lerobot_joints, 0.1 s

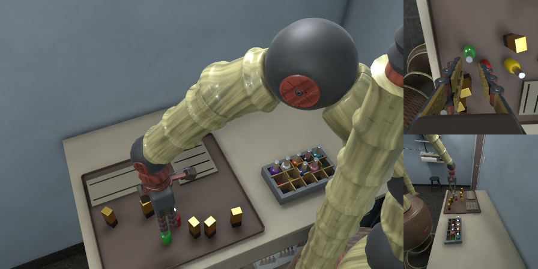R joints -65 11 34 100 -1 35 -45, 243 462 122, 0 -1 -100, 93 36 0, 28. Torso joints 254. Base. Camera -234 344 1011, 65 2 -76, -1 -100 -3
{"j1.pos": -65.4, "j2.pos": 11.0, "j3.pos": 33.7, "j4.pos": 99.7, "j5.pos": -0.6, "j6.pos": 35.5, "j7.pos": -45.1, "grip.pos": 22, "t1.pos": 254.1, "forward.pos": 0.0, "left.pos": 0.0, "turn_left.pos": 0.0}

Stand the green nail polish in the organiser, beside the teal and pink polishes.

{"j1.pos": -65.9, "j2.pos": 12.1, "j3.pos": 34.2, "j4.pos": 99.0, "j5.pos": 0.3, "j6.pos": 34.3, "j7.pos": -45.3, "grip.pos": 21, "t1.pos": 254.1, "forward.pos": 0.0, "left.pos": 0.0, "turn_left.pos": 0.0}
